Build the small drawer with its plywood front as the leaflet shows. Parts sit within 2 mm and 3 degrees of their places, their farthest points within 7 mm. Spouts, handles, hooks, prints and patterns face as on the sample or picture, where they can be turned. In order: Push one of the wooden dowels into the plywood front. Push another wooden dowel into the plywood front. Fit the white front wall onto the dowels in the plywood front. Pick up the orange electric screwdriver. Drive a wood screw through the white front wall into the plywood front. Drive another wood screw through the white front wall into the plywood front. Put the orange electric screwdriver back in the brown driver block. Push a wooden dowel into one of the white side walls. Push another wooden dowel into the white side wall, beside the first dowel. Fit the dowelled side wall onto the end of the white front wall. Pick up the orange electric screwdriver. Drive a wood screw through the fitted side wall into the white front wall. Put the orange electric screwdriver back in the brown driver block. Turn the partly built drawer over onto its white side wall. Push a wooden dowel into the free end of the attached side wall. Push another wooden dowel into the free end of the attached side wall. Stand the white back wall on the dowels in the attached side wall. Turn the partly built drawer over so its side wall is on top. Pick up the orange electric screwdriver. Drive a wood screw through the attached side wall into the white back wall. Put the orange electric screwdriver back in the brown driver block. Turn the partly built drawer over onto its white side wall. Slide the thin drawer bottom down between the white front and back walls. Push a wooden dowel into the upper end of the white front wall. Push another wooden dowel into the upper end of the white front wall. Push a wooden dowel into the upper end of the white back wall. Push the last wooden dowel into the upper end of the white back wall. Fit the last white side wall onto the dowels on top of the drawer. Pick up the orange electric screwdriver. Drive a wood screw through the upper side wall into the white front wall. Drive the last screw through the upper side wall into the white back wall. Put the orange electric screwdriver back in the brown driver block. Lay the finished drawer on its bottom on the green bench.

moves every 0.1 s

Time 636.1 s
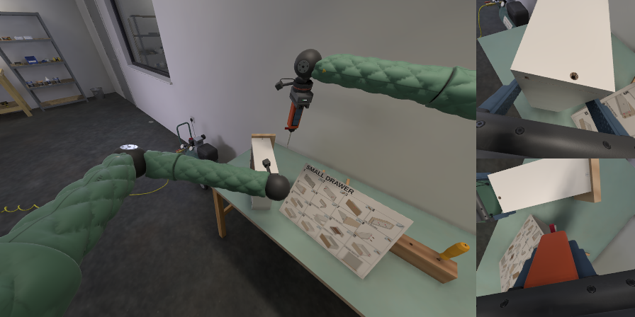C539 R560583414500600506500494600042e653535325 L531643383499566575600500501100e408591356

R537498459498500500500
R538498459
R539498459
R539499461e528506463
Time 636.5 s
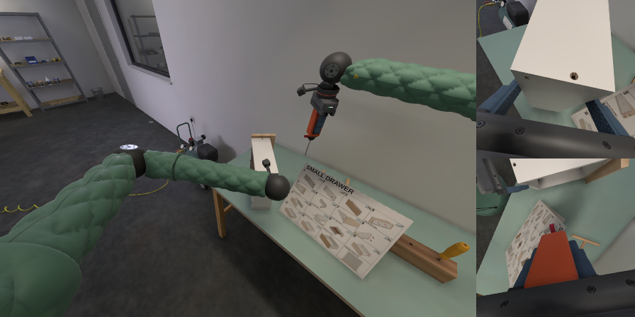C539 R578584396500600504500496600042e668538308 L531643384499566575600500501100e407591356

R540501462
R541505464499500500500
R543510468
R543515474499500499500
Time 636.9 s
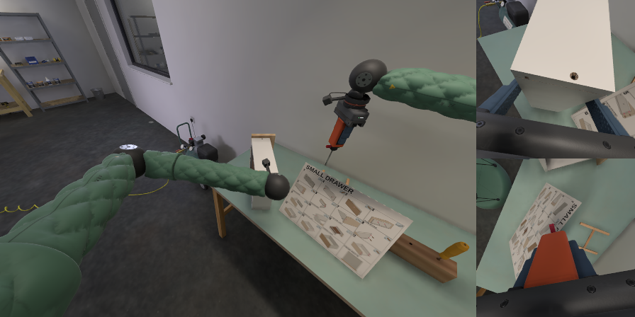C539 R596587382500600504499496600042e680542289 L531643384499566575600500501100e407591356

R543520478499500499500
R543524482
R543528486499500500500e513512469
R543529488
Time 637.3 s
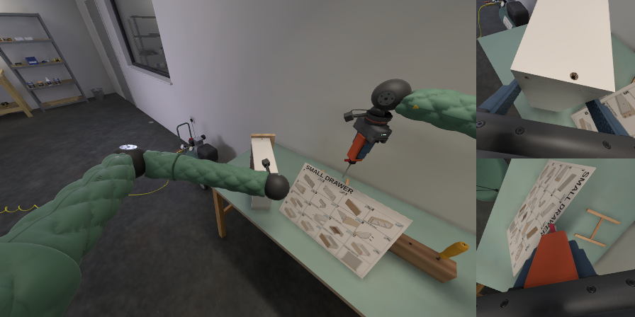C539 R612598376500600502499498600042e687549273 L531643384499566575600500501100e407592356

R542529489
R542530489
R542530490499500500500
R542529490
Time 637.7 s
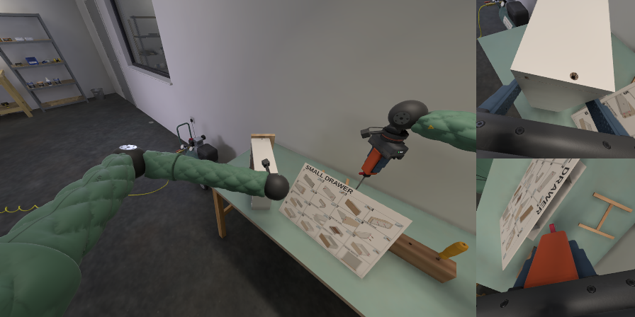C539 R631612372500600501499499600042e691554260 L531643384499566575600500501100e406592356

R541529490
R542530489
R542530490500500499500
R542529490
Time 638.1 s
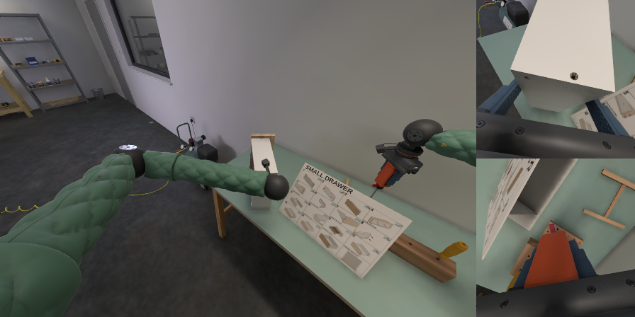C539 R651628368500600501499499600042e693557249 L530643384499566575600500501100e406592356

R542529490
R541528490
R543530489499500500500
R539527490
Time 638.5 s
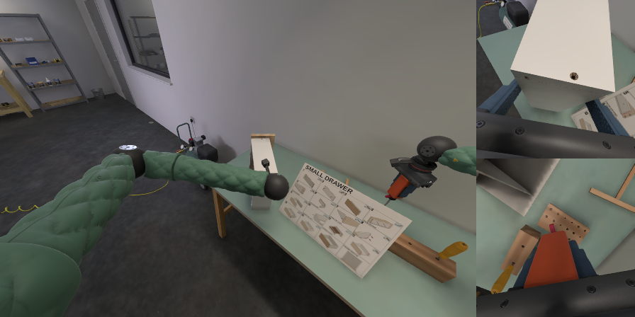C539 R669641365500600500499500600042e694559243 L530643384499566575600500501100e406592356

R536525491
R526519493
R513515495
R504508498
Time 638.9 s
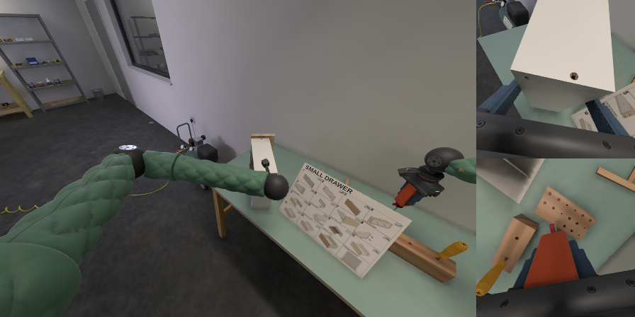C539 R679650362500600500499500600042e694559240 L530643384499566575600500501100e405592356

hold
R498498499
hold
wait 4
R499496499
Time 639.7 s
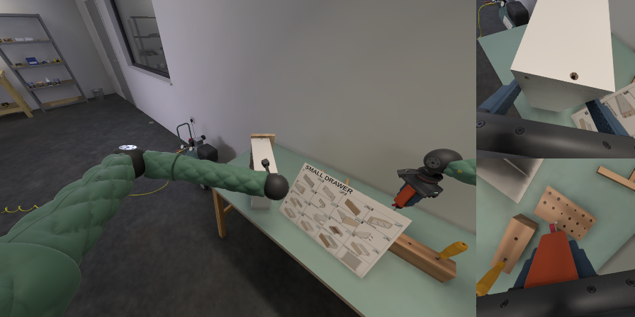C539 R679651362500600500499500600042e694559241 L530643384499566575600500501100e406592356

hold
hold
hold
R499504499
R499511500
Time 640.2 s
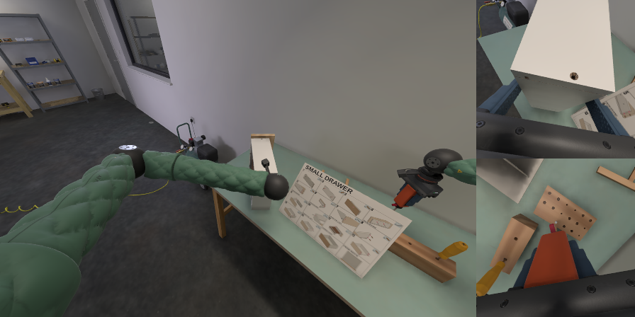C539 R679652363500600500499500600042e694560241 L530643384499566575600500501100e406592357

R499515500500501499500
R499514500
R499510500
R499505499
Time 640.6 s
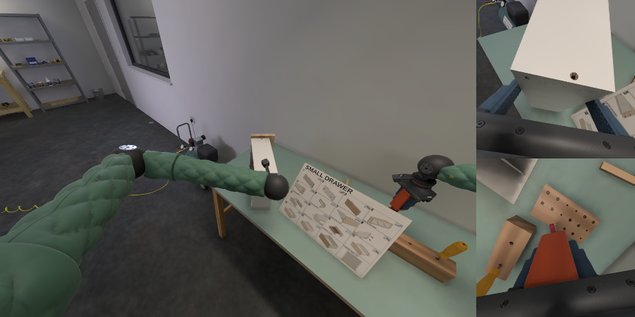C539 R679659363501600500500500600042e693560244 L530643384499566575600500501100e406592356

R499502499
R499502498
R499501499
hold
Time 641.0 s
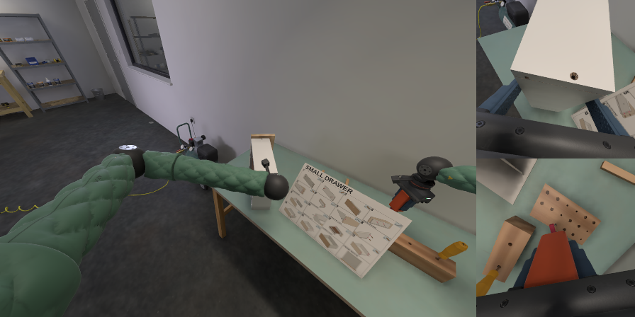C539 R679660363501600500500500600042e694561244 L530643385499566575600500501100e406592357

hold
hold
R499491498
R499482498
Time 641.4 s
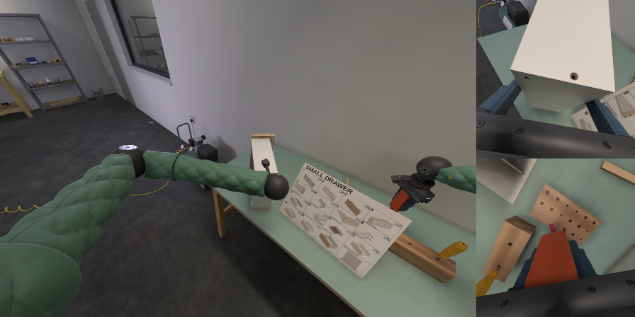C539 R679659363501600500500500600042e694561244 L530643384499566575600500501100e406592357

R498474499
R496470499
R492467500
R486465500
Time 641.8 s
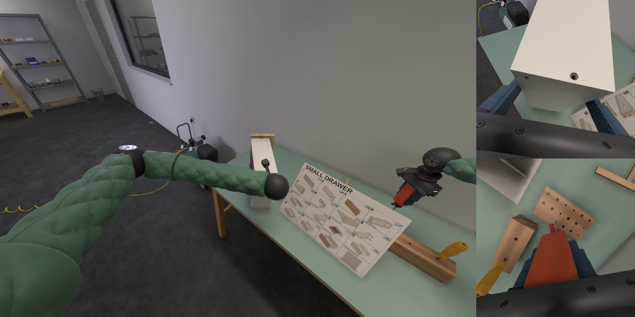C539 R678648363501600500500500600042e694559241 L530643384499566575600500501100e406592356

R477461501501500500500
R470455503
R467453503
R465452503
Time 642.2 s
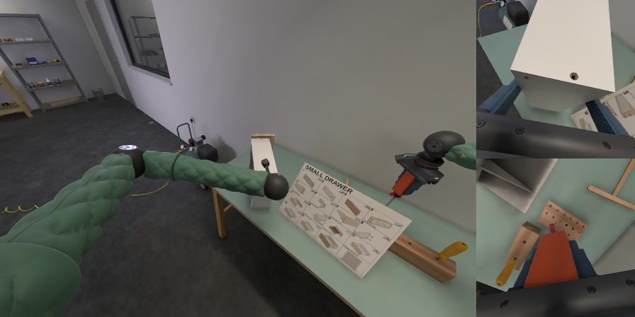C539 R667632365501600501500499600042e694558241 L530643384499566575600500501100e406592357

R465451503
R466452503
R467453503e498492520 Le505502501
R465452503501500500500
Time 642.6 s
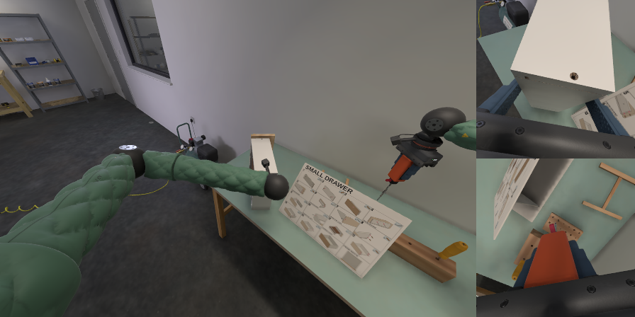C539 R654614366501600501500499600042e694557245 L530643384499566575600500501100e406592357

R463446503
R460442503
R461450503
R461457503
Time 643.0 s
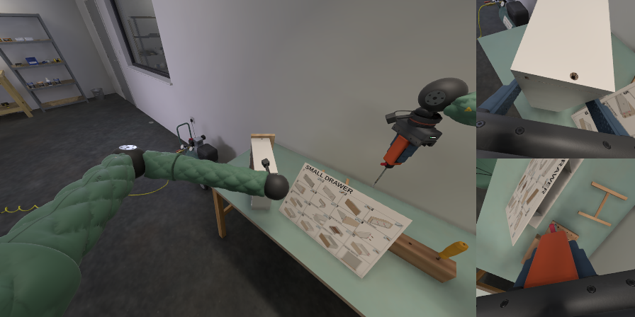C539 R639593368501600502500498600042e692552253 L530643384499566575600500501100e406592356

R458462504501500501500
R454467505
R450474504e489485538
R445480505e487483541
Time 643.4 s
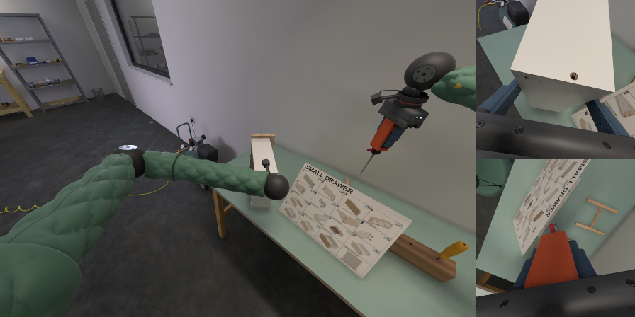C539 R620580370501600502500498600042e689547266 L531643384499566575600500501100e406592356

R444488505501500500500
R443494505
R443497505
R443498505e480490544
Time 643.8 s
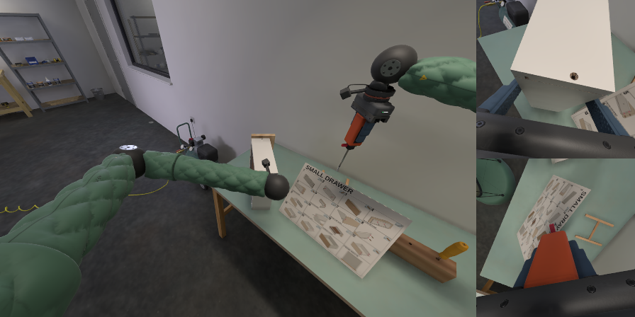C539 R597577373501600503500497600042e683542282 L531643384499566575600500501100e407592356

R443497505501500500500e478490544
R442496505e475489545
R444498505e473492545
R444498505501500501500e471493544
